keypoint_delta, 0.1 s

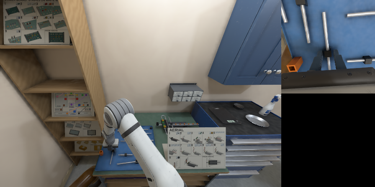R -227 793 425, 0 100 0, 100 0 3, 28. Base. Camera 1619, 0 51 86, 100 0 0

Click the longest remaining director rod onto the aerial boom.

R500506500 B500500500
